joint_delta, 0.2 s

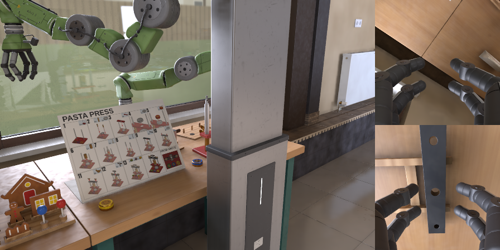R joints -36 24 35 24 149 101 4, 515 115 65, -1 1 -100, -100 0 1, 50, tips 18 -33 147, 18 33 147, -18 32 146, -18 -33 147. L joints 35 37 69 10 65 -154 -24, 529 513 382, 0 1 -100, -58 82 1, 34, tips 19 25 146, 18 -25 146, -18 -25 146, -18 25 147. Torso joints 826. Base. Camera -709 716 509, 76 -59 -28, -62 -78 -2

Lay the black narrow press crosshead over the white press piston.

R498549418485525433535499t500500500i500500500m500501500r500501499 L500500499500500500500499t500500500i500501500m500500500r500500500
